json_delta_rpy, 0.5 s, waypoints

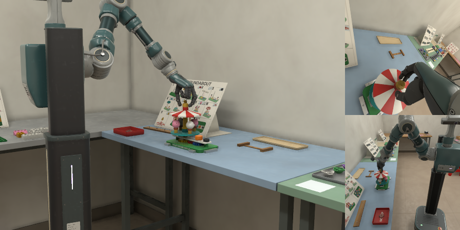R 107 -574 190, 1 0 -100, -70 -71 0, 33, tips 15 23 124, 24 70 125, 6 70 125, -10 40 66, -22 39 59. Base. Camera -1556 307 424, 89 -44 -15, -44 -90 0

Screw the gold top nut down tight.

{"arm": {"position": {"x": -0.2, "y": 0.1, "z": 0.3}, "rotation": {"roll": -0.2, "pitch": -0.1, "yaw": -0.4}, "grip": 0.25, "thumb": {"thumb_x": 0.0, "thumb_y": 5.0, "thumb_z": 0.0}, "index": {"index_x": 0.0, "index_y": -4.0, "index_z": 0.0}, "middle": {"middle_x": 0.0, "middle_y": -4.0, "middle_z": 0.0}, "ring": {"ring_x": -0.1, "ring_y": 0.3, "ring_z": -0.6}, "little": {"little_x": 0.2, "little_y": 0.1, "little_z": -0.9}}, "base": {"forward": -0.1, "left": -0.1, "turn_left": 0.0}}
